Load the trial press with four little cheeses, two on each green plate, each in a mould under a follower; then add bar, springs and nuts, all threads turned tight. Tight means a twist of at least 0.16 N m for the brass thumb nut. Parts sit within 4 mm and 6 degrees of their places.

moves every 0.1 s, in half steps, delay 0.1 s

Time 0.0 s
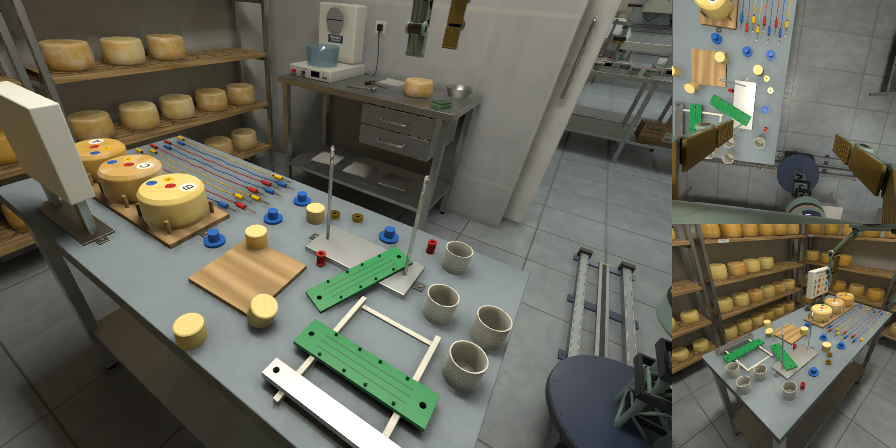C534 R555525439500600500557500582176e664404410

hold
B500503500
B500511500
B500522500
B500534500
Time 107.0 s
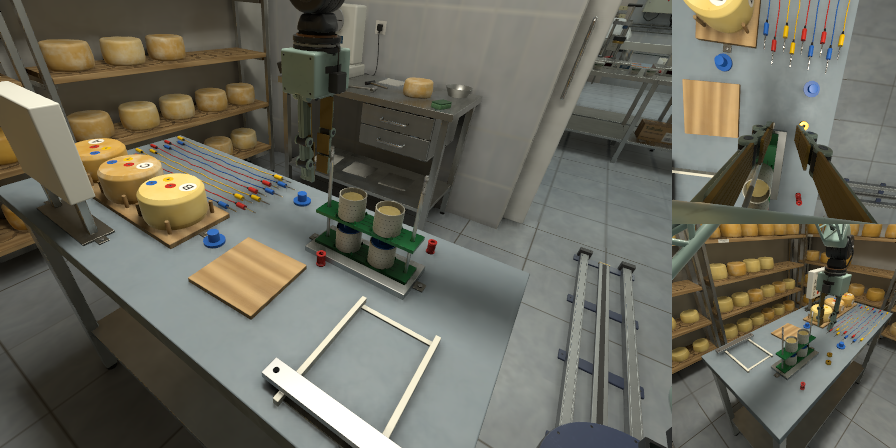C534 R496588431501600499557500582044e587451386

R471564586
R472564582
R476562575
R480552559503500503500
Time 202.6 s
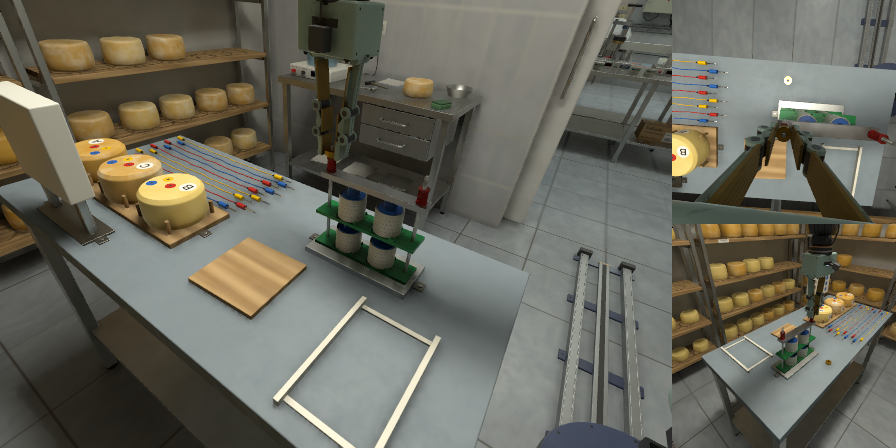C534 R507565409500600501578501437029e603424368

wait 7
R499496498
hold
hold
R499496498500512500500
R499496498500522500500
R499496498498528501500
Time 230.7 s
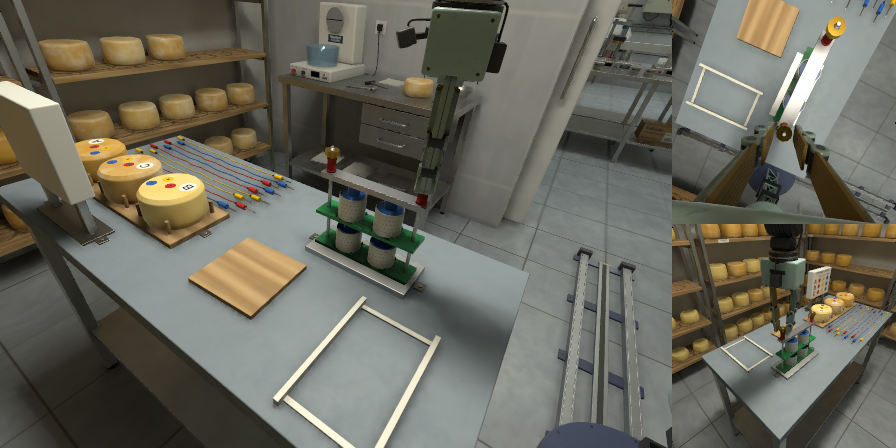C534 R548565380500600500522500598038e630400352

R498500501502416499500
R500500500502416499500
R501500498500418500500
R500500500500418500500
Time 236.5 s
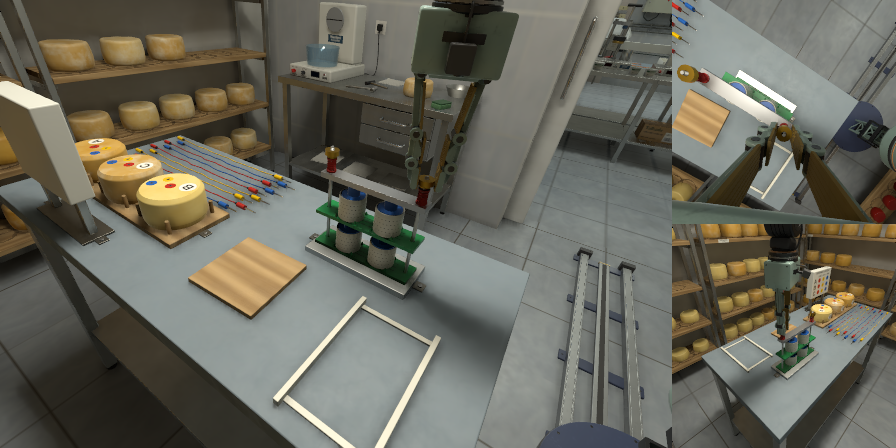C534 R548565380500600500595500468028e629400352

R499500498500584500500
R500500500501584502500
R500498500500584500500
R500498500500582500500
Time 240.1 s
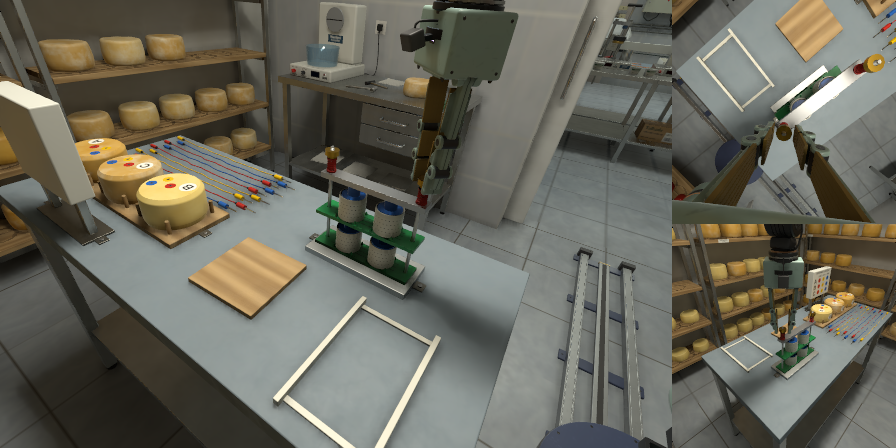C534 R548565380499600500477500597038e630399352

R501500502500418500500
R500500500500418500500
R500500500502418499500
R500500500502416499500
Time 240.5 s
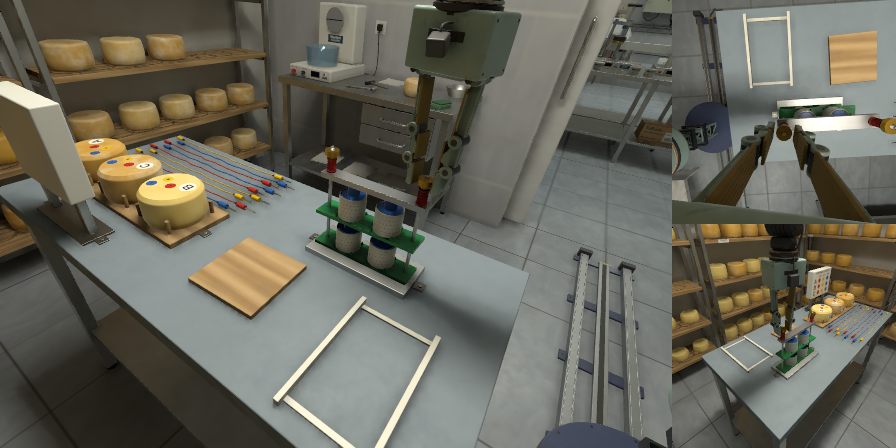C534 R548565380500600500425500566038e630400352

R500500500500416500500
R500500500500418500500
R500500500500418500500
R499500498500418500500
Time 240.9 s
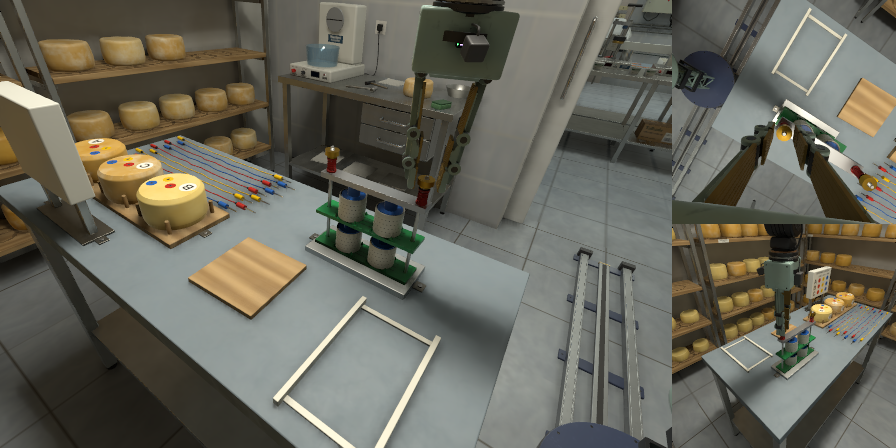C534 R548565380500600500400500504038e630400352

R500500500500418500500
R500500500500416500500
R500500500500416500500
R500500500500418500500
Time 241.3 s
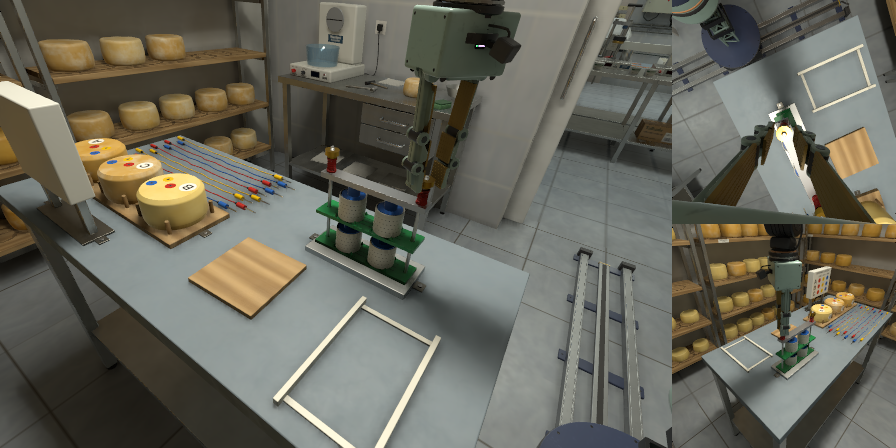C534 R548565380500600500416500446038e630400352

R500500500500432500500
R500500500500464500500
hold
R500500500500500500500
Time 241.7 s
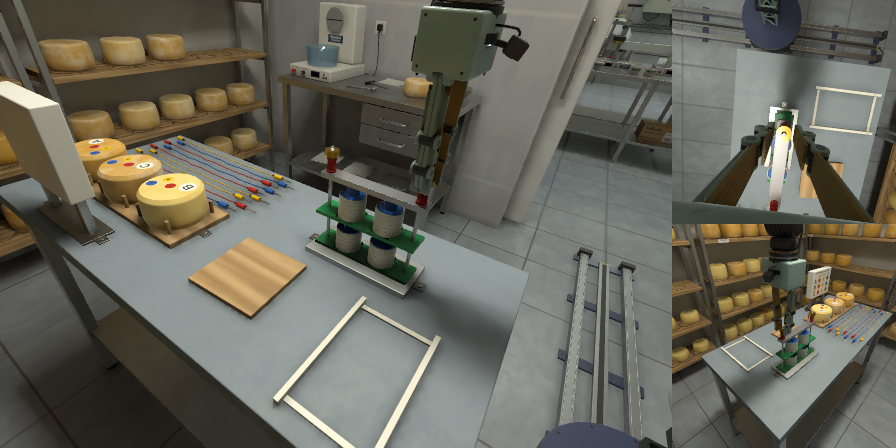C534 R548565380500600500443500418038e630400352

R500500500500500500484
hold
hold
hold
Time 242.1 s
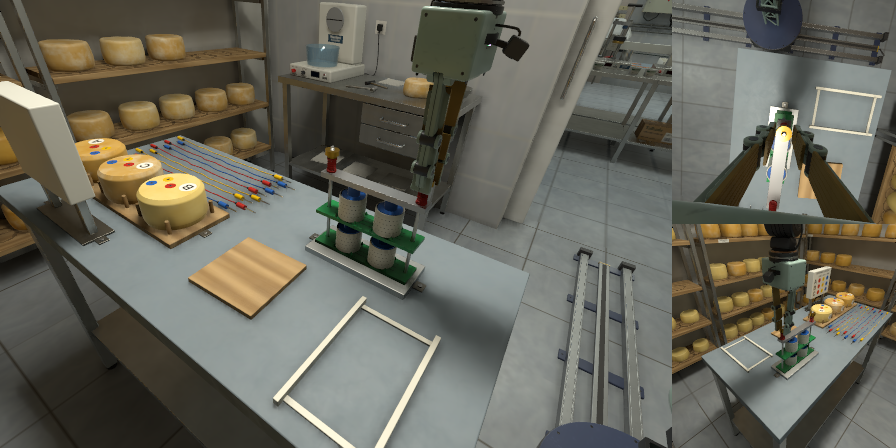C534 R548565380500600500443500418028e630400352

hold
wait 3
R500500500500534500500
R500500500500568500500
R500500500500584500500
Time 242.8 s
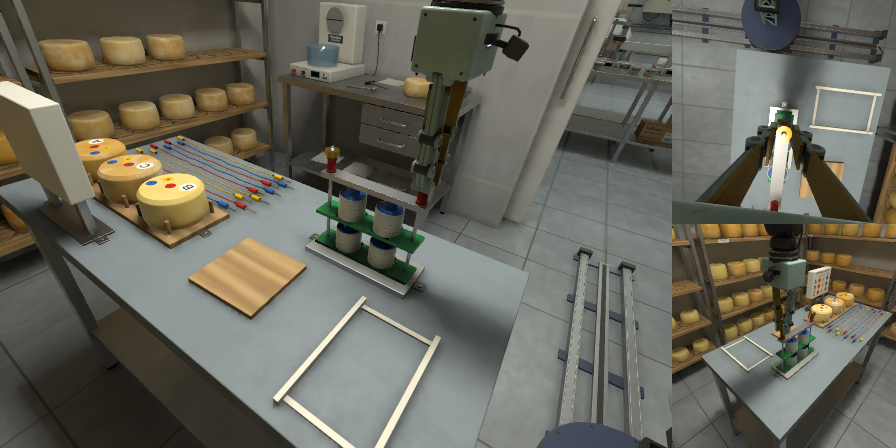C534 R548565380500600500436500423028e630400352

R500500500500584500500
R500500500500584500500
R500500500500584500500
R501500502500582500500
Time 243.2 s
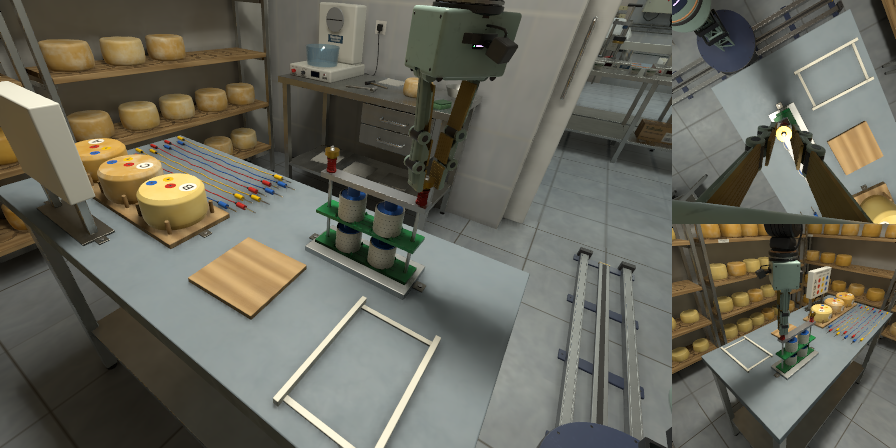C534 R548565380500600500403500474028e630400352

R501500502500582500500
R501500502500584500500
R500500500500584500500
R500500500500582500500
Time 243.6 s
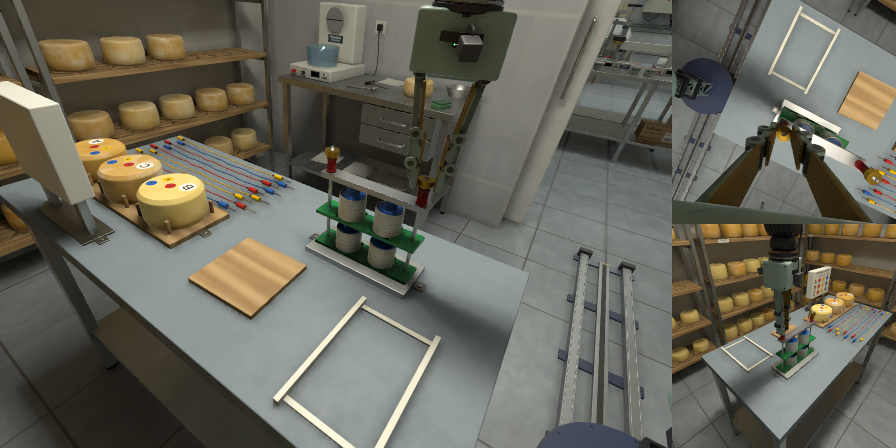C534 R548565380500600500406500534028e629400352

R501500502500582500500
R502500501500584500500
R502500501500584500500
R502500499500584500500
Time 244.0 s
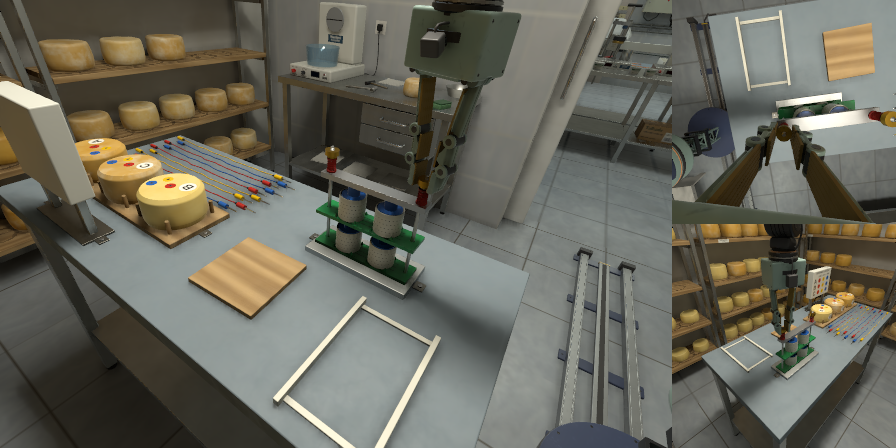C534 R547565380500600500449500586028e629400352

R502498499500582500500
R502498499500582500500
R502498501500584500500
R502498499500584500500
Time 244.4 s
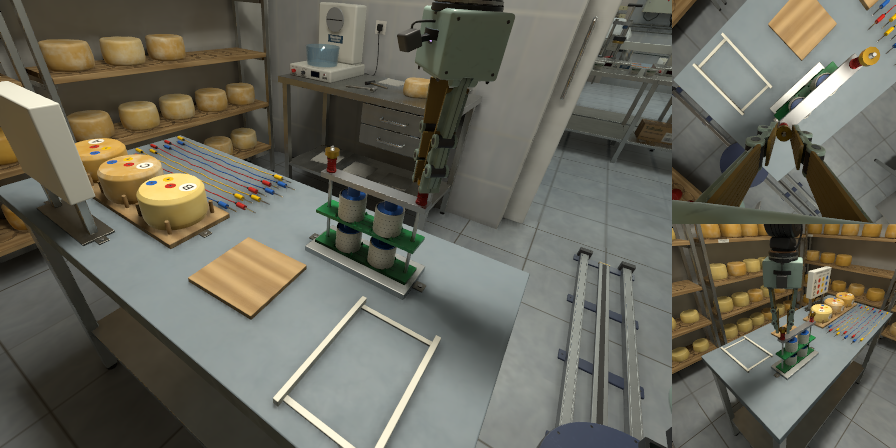C534 R547565380500600500499500600028e629400352

R502498499500582500500
R502498499500582500500
R502498499500584500500
R502498499500584500500
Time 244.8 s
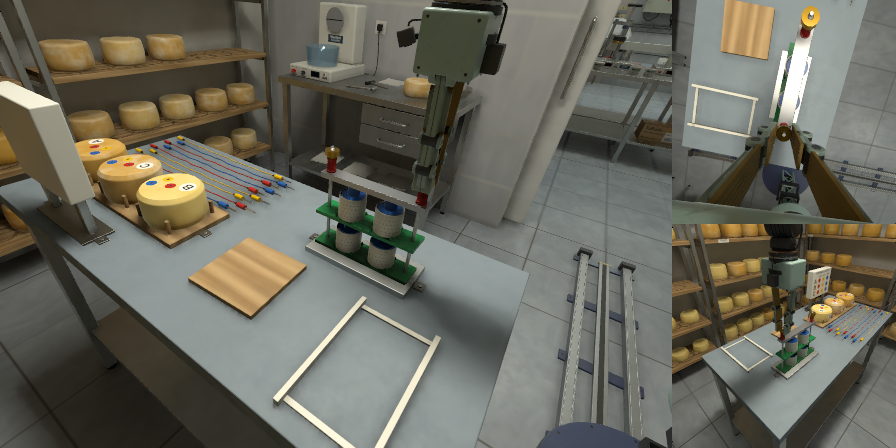C534 R547565380500600500563500578028e629400352

R502498499500582500500
R502498499500584500500
R502498499500584500500
R502498499500584500500
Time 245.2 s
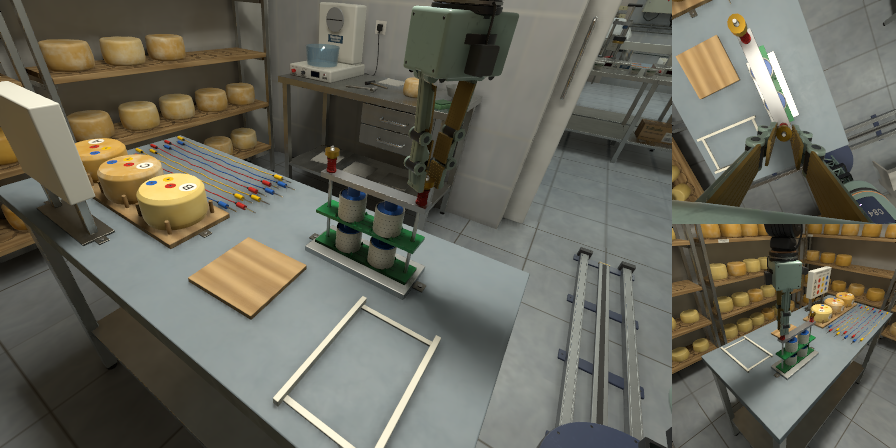C534 R548565380500600500594500535028e629400352

R502498499500582500500
R502498499501584502500
R500498500501584502500
R500498500500584500500
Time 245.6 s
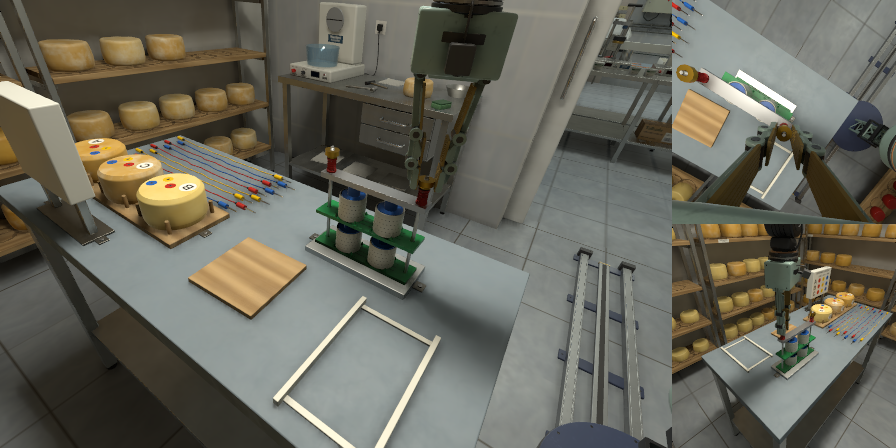C534 R548565380500600500594500467028e629400352

R500498500500582500500
R500498500500582500500
R500498500500584500500
R500498500500584500500
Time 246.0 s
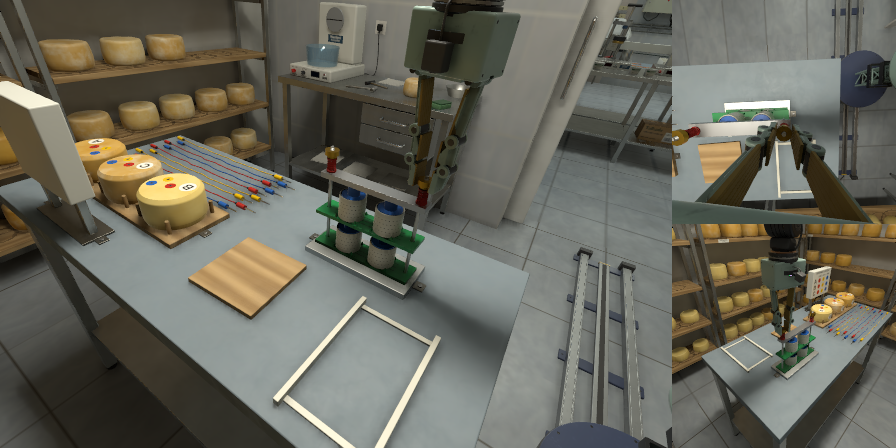C534 R548565380500600500559500419028e629400352

R500498500501584502500
R500498500501584502500
R500498500500574500510
R500498500500542500500
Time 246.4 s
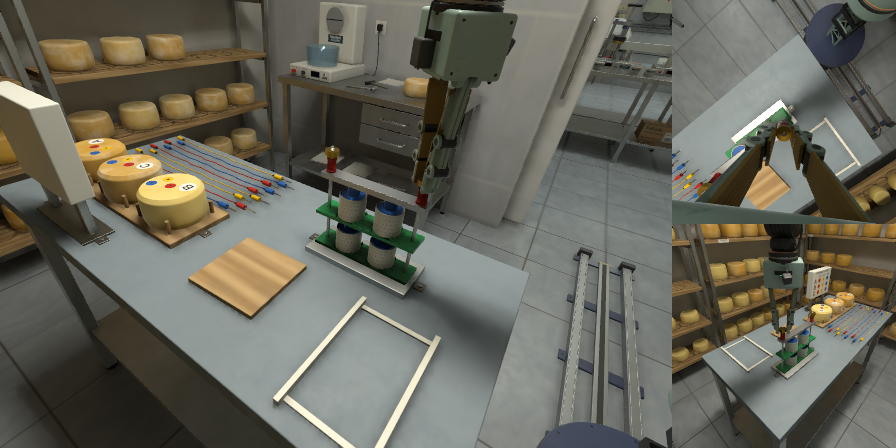C534 R548565380500600500509500400028e629400352

R500498500500514500500
hold
R500500500500488500500
R500500500500458500500
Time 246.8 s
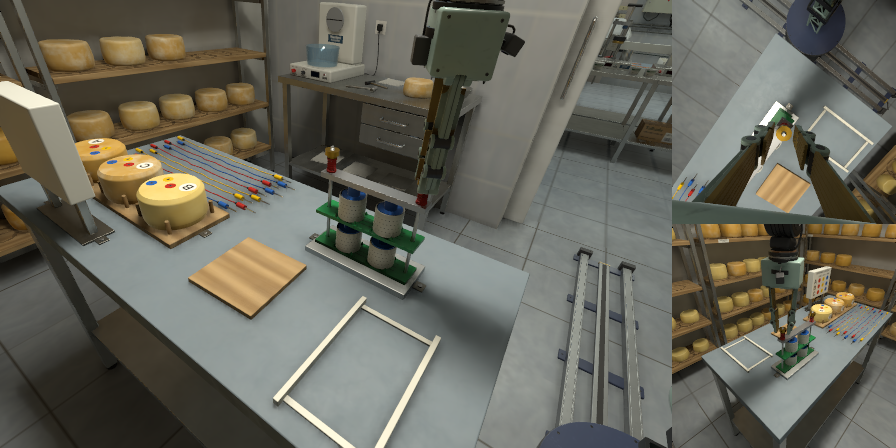C534 R548565380500600500489500401038e630400352

R500500500500432500500
R498502501500420500500
R500500500500416500500
R500498500500416500500
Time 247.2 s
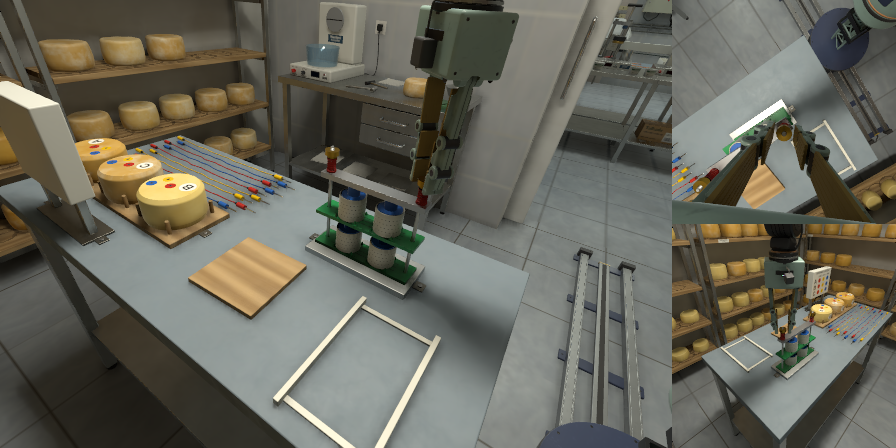C534 R548565380500600500538500407038e629400352

R500500500500418500500
R500500500500418500500
R500500500500418500500
R500500500500418500500
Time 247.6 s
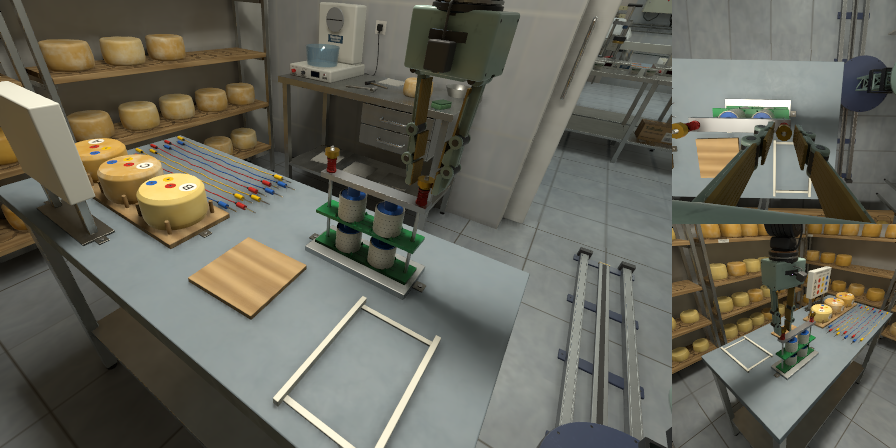C534 R548565380500600500580500440038e629400352

R500500500500418500500
R500500500500418500500
R500500500500418500500
R500500500500418500500
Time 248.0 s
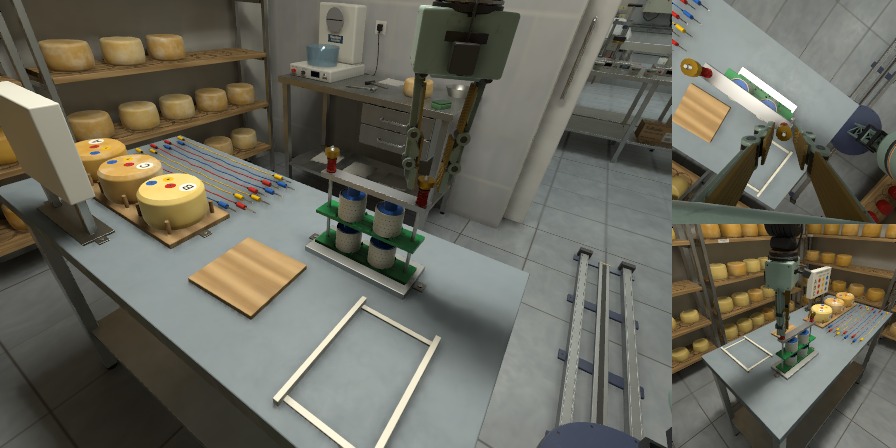C534 R548565380500600500600500495038e630400352

R500500500500416500500
R500500500502418499500
R500500500502418499500
R500500500500418500500
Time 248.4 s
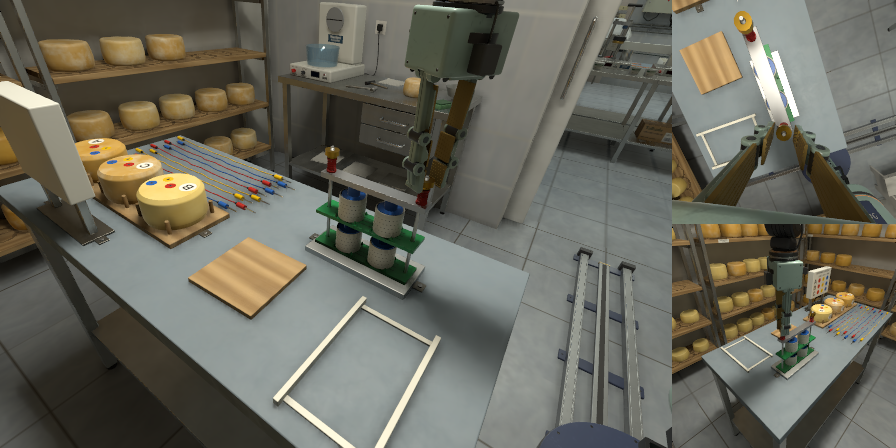C534 R548565380500600500585500553038e630400352

R500500500500418500500
R500500500500418500500
R500500500500418500500
R500500500500416500500
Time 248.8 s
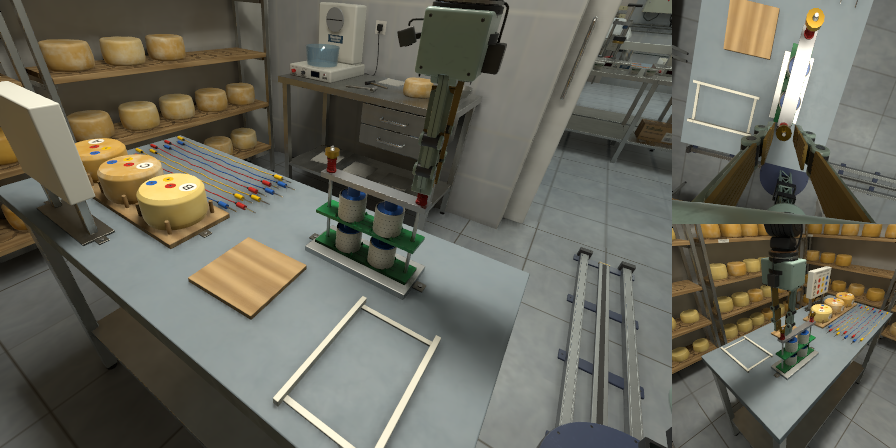C534 R548565380500600500540500592038e630400352

R500500500500418500500
R500500500500418500500
R500500500500418500500
R500500500502418499500
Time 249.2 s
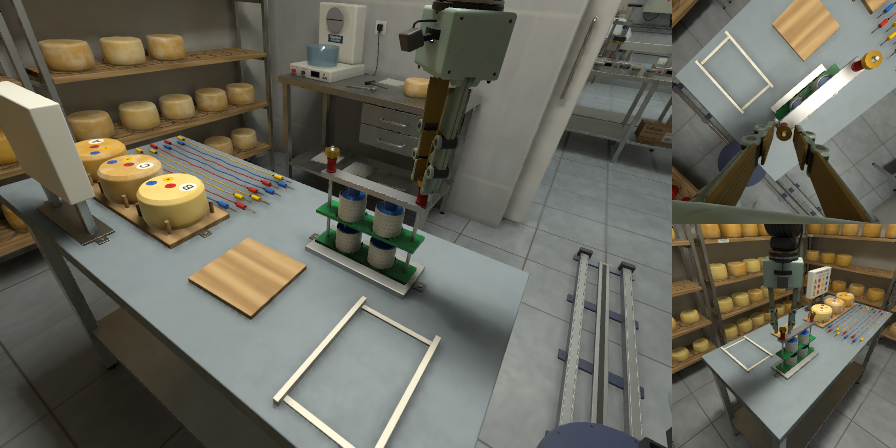C534 R548565380500600500480500598038e630400352

R500500500502418499500
R500500500500418500500
R500500500500418500500
R500500500500418500500
